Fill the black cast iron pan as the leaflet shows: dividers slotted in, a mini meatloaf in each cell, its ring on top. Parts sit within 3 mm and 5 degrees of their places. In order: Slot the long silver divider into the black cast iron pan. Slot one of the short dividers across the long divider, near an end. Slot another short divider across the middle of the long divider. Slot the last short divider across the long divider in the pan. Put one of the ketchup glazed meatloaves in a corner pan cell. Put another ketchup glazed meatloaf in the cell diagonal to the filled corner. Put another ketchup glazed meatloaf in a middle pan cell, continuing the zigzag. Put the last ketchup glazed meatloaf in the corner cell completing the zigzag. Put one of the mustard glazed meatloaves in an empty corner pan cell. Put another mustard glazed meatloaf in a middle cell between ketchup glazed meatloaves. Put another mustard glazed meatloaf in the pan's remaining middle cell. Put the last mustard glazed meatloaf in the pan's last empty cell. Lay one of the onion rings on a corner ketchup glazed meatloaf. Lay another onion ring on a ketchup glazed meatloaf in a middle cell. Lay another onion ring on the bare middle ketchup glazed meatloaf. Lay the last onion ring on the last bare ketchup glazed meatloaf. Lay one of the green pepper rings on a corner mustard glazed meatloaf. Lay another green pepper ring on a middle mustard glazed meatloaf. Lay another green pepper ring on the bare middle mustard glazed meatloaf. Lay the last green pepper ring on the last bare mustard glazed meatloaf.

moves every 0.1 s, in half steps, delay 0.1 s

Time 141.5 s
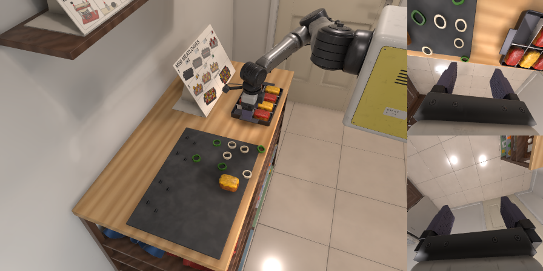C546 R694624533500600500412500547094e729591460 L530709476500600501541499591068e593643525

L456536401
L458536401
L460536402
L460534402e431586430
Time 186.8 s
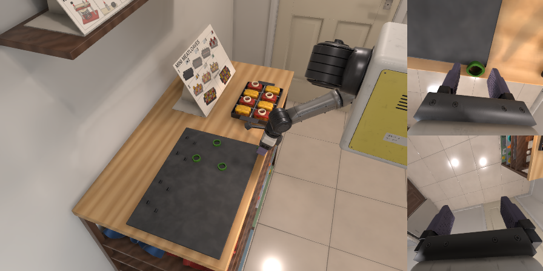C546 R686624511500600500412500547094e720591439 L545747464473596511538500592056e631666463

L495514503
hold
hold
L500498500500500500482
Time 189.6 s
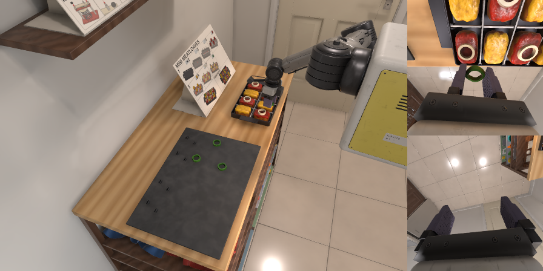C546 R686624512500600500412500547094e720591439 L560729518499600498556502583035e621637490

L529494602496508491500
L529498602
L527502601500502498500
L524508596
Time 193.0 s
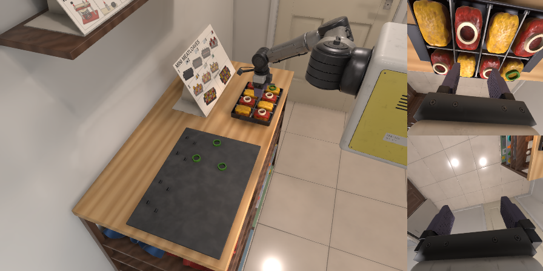C546 R686624512500600500412500547094e720591439 L550729535504600497543501590056e605637499

L424502414501470504500
L424500414501470504500
L426500414501470504500
L426500414500470502500
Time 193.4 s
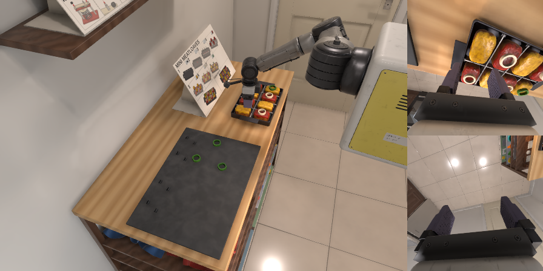C546 R686624512500600500412500547094e720591439 L534729517502600498522501598056e600638501

L426500414500470502500
L426500416501472502500
L426502414501476502500
L426504414501482502500e431524504
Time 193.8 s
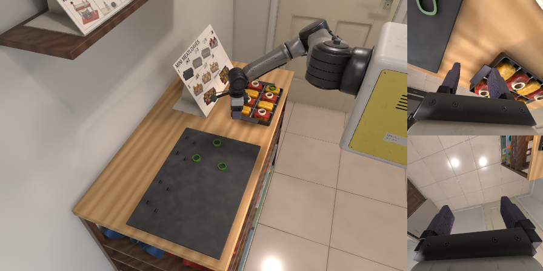C546 R686624512500600500412500547094e720591439 L518729498501600500501500600056e590641503

L428510416500490502500
L431518419
L441532430
L452540445500500500500
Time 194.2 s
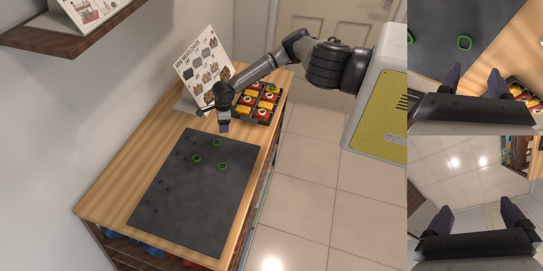C546 R686624512500600500412500547094e720591439 L503732481500600500494500600056e575649502

L473546467
L487544485
L497532495
L498516500
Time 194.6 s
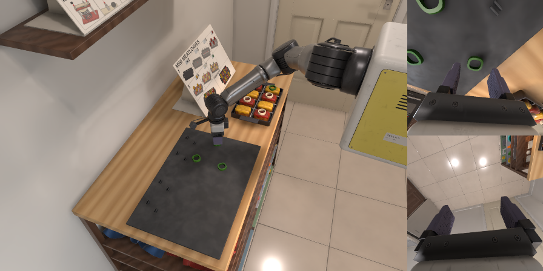C546 R686624511500600500412500547094e720591439 L498741475500600500494500600056e567658498

L500506502
hold
hold
hold
L500514500500504500494e507520489
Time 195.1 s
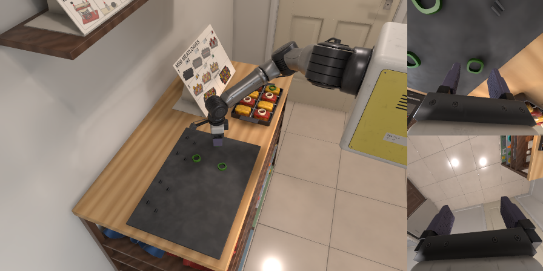C546 R686624512500600500412500547094e720591439 L497743475500600500494500600056e567659498

L500526500500508500500e514542477
L500530498e510538478
L500526500
L498514501
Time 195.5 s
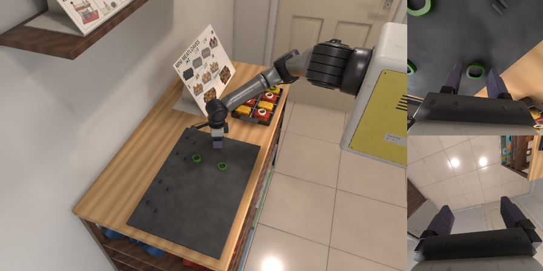C546 R686624511500600500412500547094e720591439 L497748475500600500498500600050e568665494

hold
hold
L500500500500500500482
hold
hold
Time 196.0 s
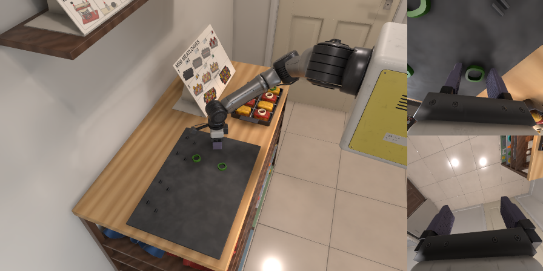C546 R686624512500600500412500547094e720591439 L497749475500600500498500600050e568666493

hold
hold
hold
hold
L500500500500500500493
L500500500500500500504
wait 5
L500484500
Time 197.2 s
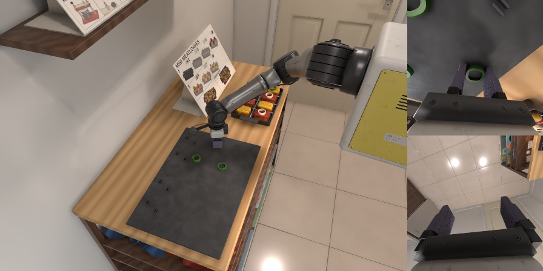C546 R686624512500600500412500547094e720591439 L497749475500600500498500600036e568666493

L501466502
L505450512
L513444522500498500500
L522444538500494500500
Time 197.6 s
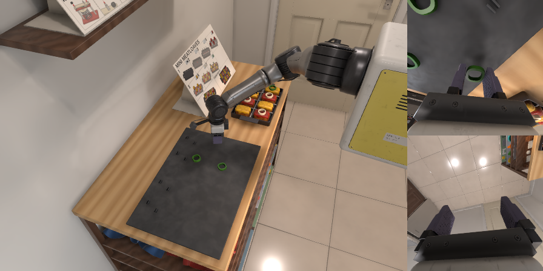C546 R686624512500600500412500547094e720591439 L498741476500600500497500600036e570662496

L532450553500490500500
L541464570500486500500
L548476584500484500500
L552486591500482500500
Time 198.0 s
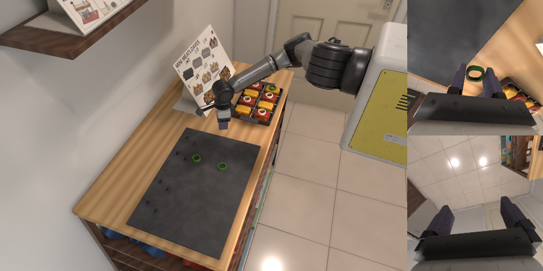C546 R686624512500600500412500547094e720591439 L505732489500600500489500599036e577652501

L555490594500482500500
L553494593500482500500
L553494593500482500500
L553496593500482500500
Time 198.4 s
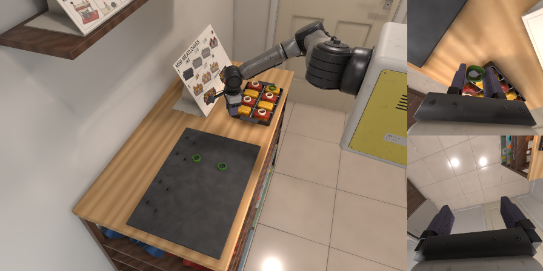C546 R686624512500600500412500547094e720591439 L517729508500600500476500597036e587643503

L555496594500484500500
L555494594500486500500
L553494593502486500500
L553498593
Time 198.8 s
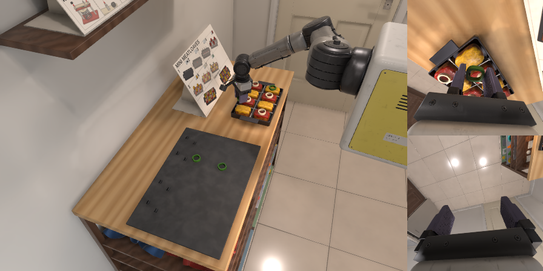C546 R686624512500600500412500547094e720591439 L529728528500600499465501594036e592639503

L554502591
L551506587
L545512579
L530522555
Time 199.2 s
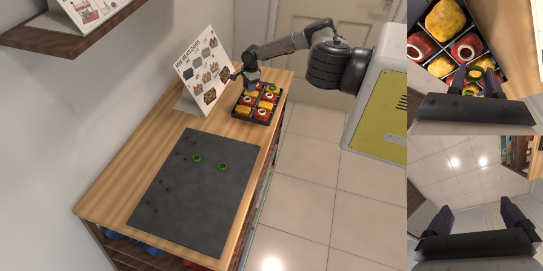C546 R686624512500600500412500547094e720591439 L540729547499600500463500593036e594639502

L516528529
L506524510
L501516502
hold
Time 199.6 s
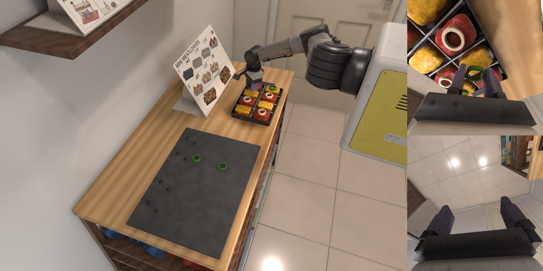C546 R686624511500600500412500547094e720591439 L543734553499600500463500593036e590644502

hold
hold
hold
L500512500
L500524498
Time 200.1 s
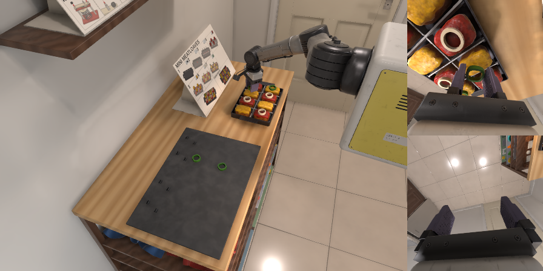C546 R686624512500600500412500547094e720591439 L543734553499600500463500593036e590645502

L500528498
L500522500500500500511
hold
hold
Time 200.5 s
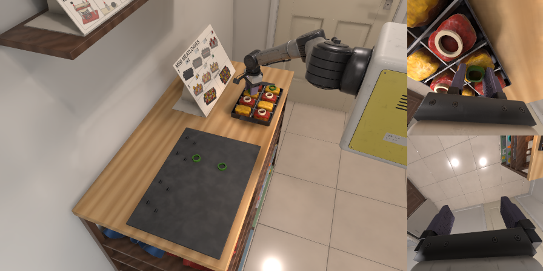C546 R686624512500600500412500547094e720591439 L543740553499600500463500593036e588649501

hold
hold
hold
L500482498
L497462495500500500509
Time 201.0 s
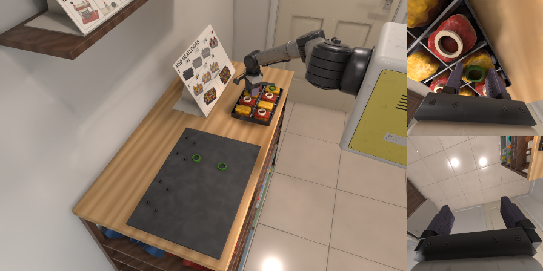C546 R686624512500600500412500547094e720591439 L543739553499600500463500593047e588649501

L485454478
L468460455
L453472431
L442482416
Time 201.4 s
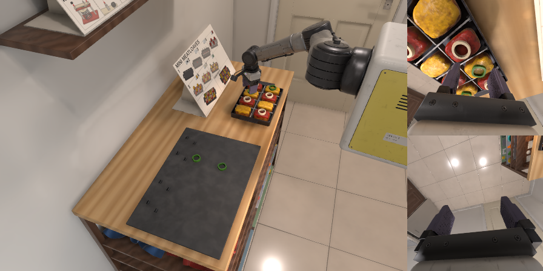C546 R686624512500600500412500547094e720591439 L539731546499600500463500593056e592642502

L438492409
L436498408
L438500409
L438500409498498500500e468500506
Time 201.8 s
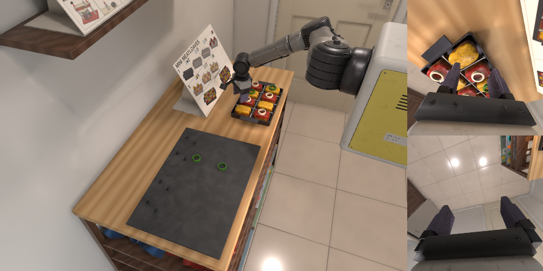C546 R686624512500600500412500547094e720591439 L525729527499600500463500593056e591639503

L438500407
L438500409500496500500
L438500409
L436500408
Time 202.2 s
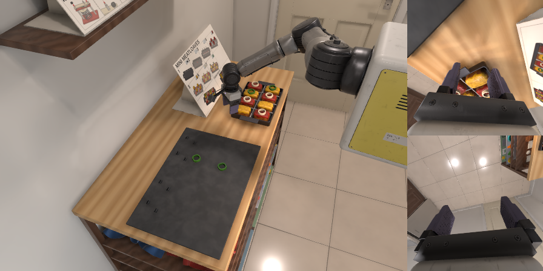C546 R686624512500600500412500547094e720591439 L512729508500600500461500592056e584640504

L438500409
L438500407
L438500409
L437500411
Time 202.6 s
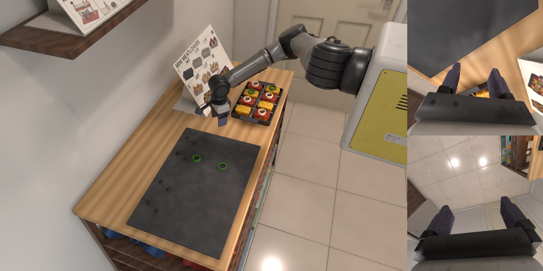C546 R686624512500600500412500547094e720591439 L499729488500600500461500592056e572645504

L438502409
L438504409
L438512409
L441520414
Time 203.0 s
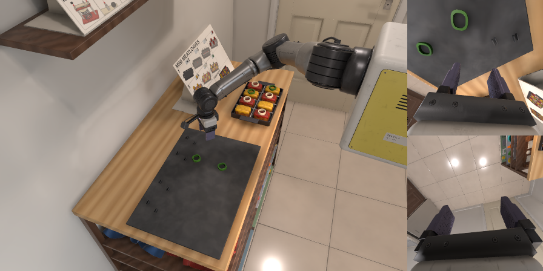C546 R686624512500600500412500547094e720591439 L485730469500600500461500592056e557652500

L452532428
L462540445
L479544468
L489542485e492534475
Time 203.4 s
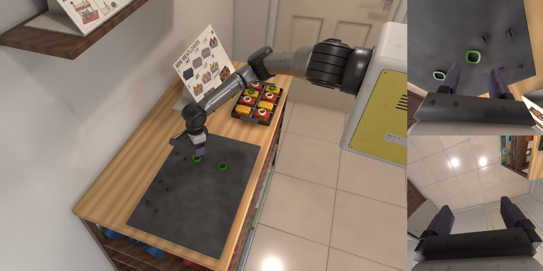C546 R686624512500600500412500547094e720591439 L476737455500600500461500592056e543660493

L499530496e507534481
L500516498e512528486
L500506500e508516492
hold
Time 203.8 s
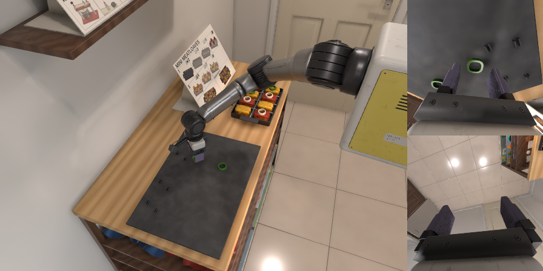C546 R686624512500600500412500547094e720591439 L475742454500600500461500592056e543667488

hold
hold
L500514500500492500494e504514491
L500526500500484500500e509530482
L500530498500488498500e510534478
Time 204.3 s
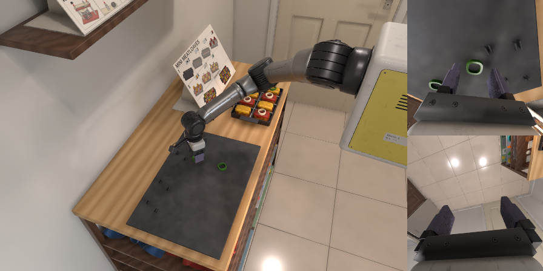C546 R686624512500600500412500547094e720591439 L475744454500600500457500590056e544668487

L499524498e507528479
L498514500
hold
hold
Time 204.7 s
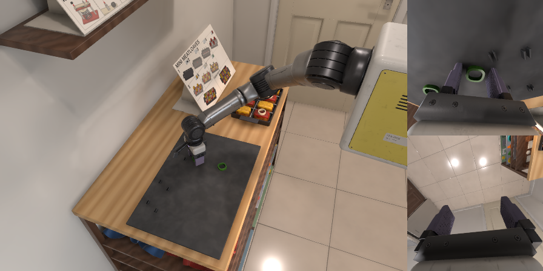C546 R686624512500600500412500547094e720591439 L475749453500600500454500589050e545674483

L500500500500500502482
hold
L500500500500500500500
hold
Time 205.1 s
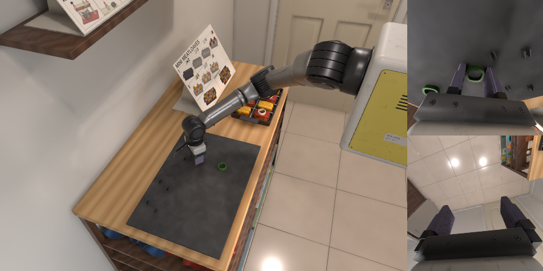C546 R686624512500600500412500547094e720591439 L475749453500600500454500589037e546674483

hold
L500500500500500500493
L500500500500500500504
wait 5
L500486500e509506496
L500468502e517510496
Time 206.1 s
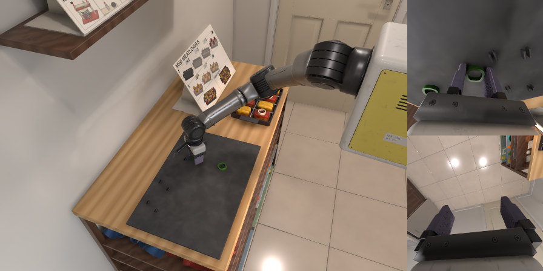C546 R686624512500600500412500547094e720591439 L475748453500600500454500589036e545674483

L507452506e520498509
L515442514e523482524
L530442528
L545452542
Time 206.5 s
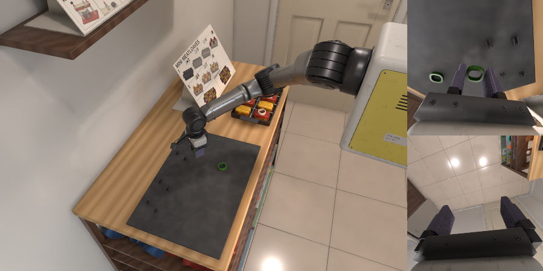C546 R686624512500600500412500547094e720591439 L477737455499600500454500589036e550673485

L560466556500502500500
L571478565500504500500
L578488570500504500500
L579494573498504500500
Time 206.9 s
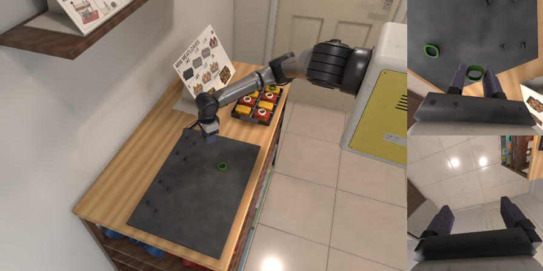C546 R686624512500600500412500547094e720591439 L490731468499600500455500589036e563666493

L579496573498504500500
L579496573500504500500
L579496571500504500500
L579496573500504500500
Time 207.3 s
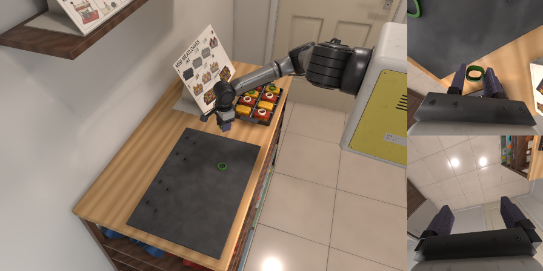C546 R686624512500600500412500547094e720591439 L507730483499600499458500591036e582659497

L579496573500504498500
L579496573500504498500
L577496572500504500500
L579496573500504500500
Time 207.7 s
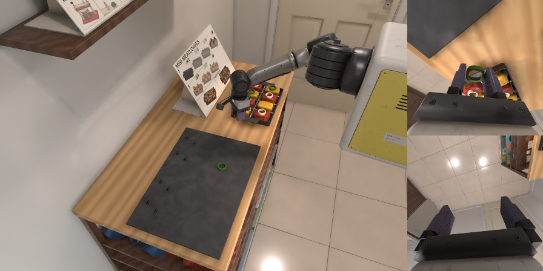C546 R686624512500600500412500547094e720591439 L524729498500600499461500592036e597651497

L579496571500504500500
L579496573
L579498573
L577502572
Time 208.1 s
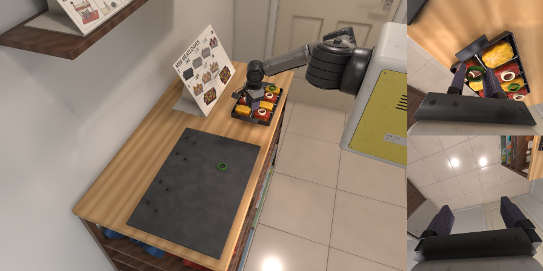C546 R686624512500600500412500547094e720591439 L541728514500600499462501593036e610644495

L574508567
L566514559
L546522540502500500500
L524528520
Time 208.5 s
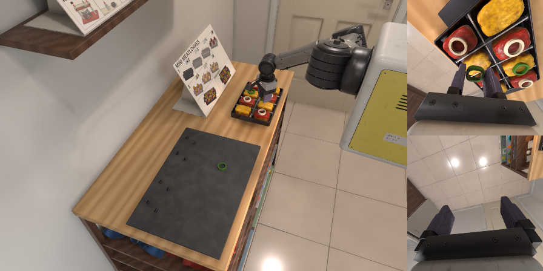C546 R686624512500600500412500547094e720591439 L556730527499600499463501593036e616641492

L509524506
L500514502
hold
L500502500
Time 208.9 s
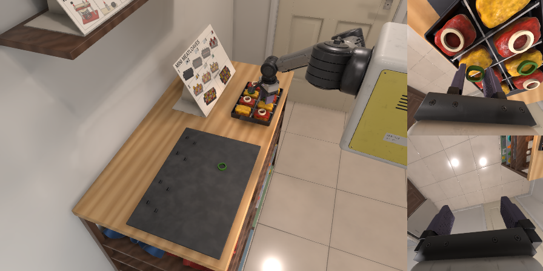C546 R686624512500600500412500547094e720591439 L558734529499600500462500593036e616644491

hold
hold
L498512500
L498524500
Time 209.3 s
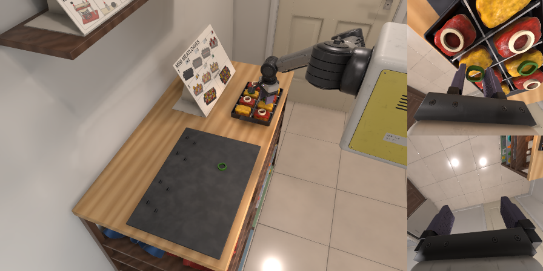C546 R686624512500600500412500547094e720591439 L558734529499600500462500593036e616644491

L500526498
L500520500500500500511
L500512500
hold
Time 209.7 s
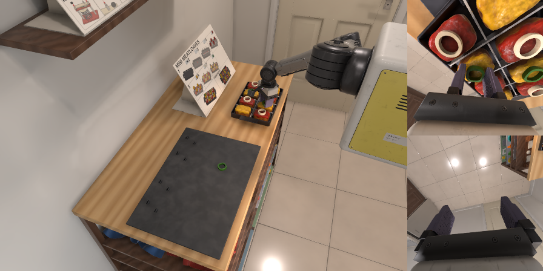C546 R686624512500600500412500547094e720591439 L558740529499600500463500593036e614647491

hold
hold
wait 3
L498482500
L497464495500500500509
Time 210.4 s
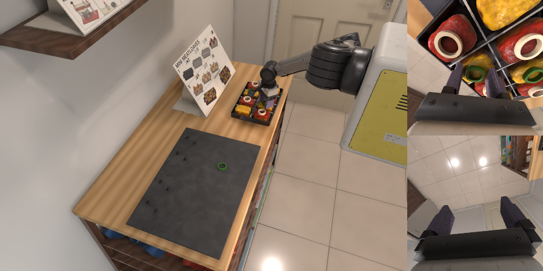C546 R686624512500600500412500547094e720591439 L558740529499600500462500593047e614648491

L486456480
L474460456
L458470434
L448482419500498500500
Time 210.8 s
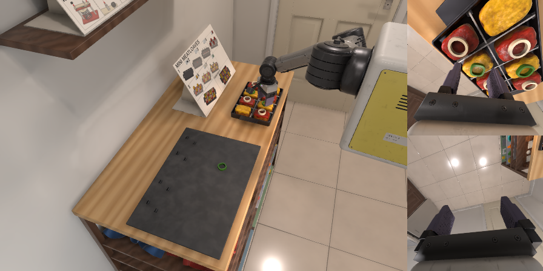C546 R686624512500600500412500547094e720591439 L555731524499600500463500593056e617643491

L442492410
L442496408498498500500
L444500410498498500500
L443500412500496500500
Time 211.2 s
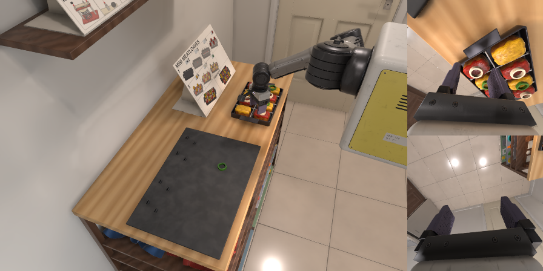C546 R686624512500600500412500547094e720591439 L543729506499600500461500592056e615645492

L442502410
L442500410
L442500410
L442500410
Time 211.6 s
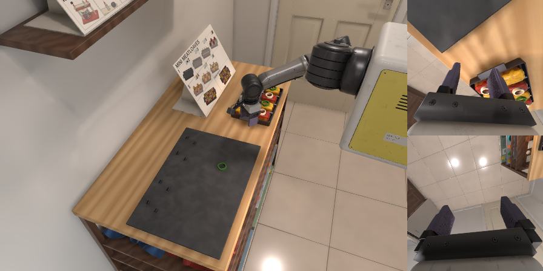C546 R686624512500600500412500547094e720591439 L531729487500600500460500592056e607653492

L442500410500496500500
L442502410500494498500
L442504410
L444506410
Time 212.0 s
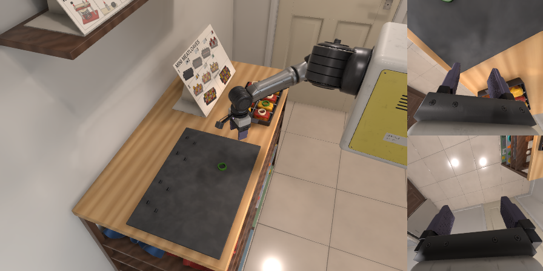C546 R686624512500600500412500547094e720591439 L518729468500600500458500591056e594663492

L445512413
L448520417
L457532432
L467542449
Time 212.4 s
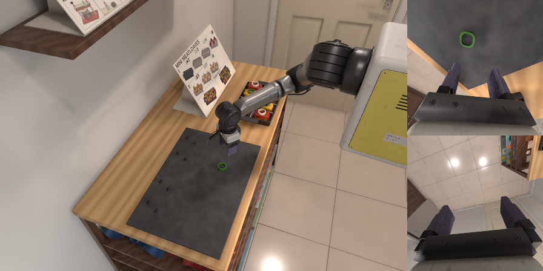C546 R686624512500600500412500547094e720591439 L506732449500600500458500591056e578675486

L480544471
L491540485
L499528496
L500516500
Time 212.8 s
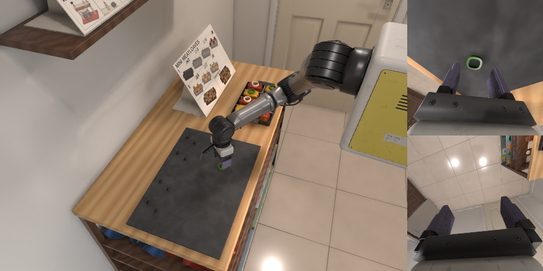C546 R686624511500600500412500547094e720591439 L502740442500600500458500591056e572681481

hold
hold
L502500500
hold
hold
